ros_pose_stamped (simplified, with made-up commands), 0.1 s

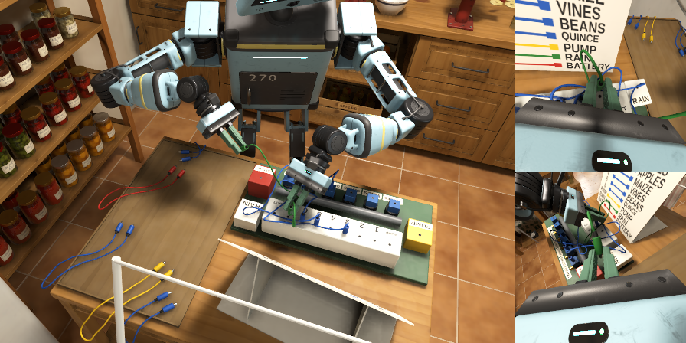R 482 -118 227, 58 63 -52, 74 -68 1, 13. L 626 21 142, 59 -48 -65, -62 -78 1, 13. Base. Camera 1310 -75 1023, -68 0 -73, 0 100 1
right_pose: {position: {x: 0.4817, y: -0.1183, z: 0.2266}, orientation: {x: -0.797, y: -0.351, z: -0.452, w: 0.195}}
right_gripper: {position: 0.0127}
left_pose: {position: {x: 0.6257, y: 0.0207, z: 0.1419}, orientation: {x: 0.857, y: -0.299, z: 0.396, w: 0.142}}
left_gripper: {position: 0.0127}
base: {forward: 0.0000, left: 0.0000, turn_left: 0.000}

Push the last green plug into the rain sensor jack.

right_pose: {position: {x: 0.4797, y: -0.1041, z: 0.2273}, orientation: {x: -0.796, y: -0.351, z: -0.452, w: 0.195}}
right_gripper: {position: 0.0000}
left_pose: {position: {x: 0.6255, y: 0.0205, z: 0.1424}, orientation: {x: 0.857, y: -0.299, z: 0.396, w: 0.142}}
left_gripper: {position: 0.0000}
base: {forward: 0.0000, left: -0.0001, turn_left: 0.000}
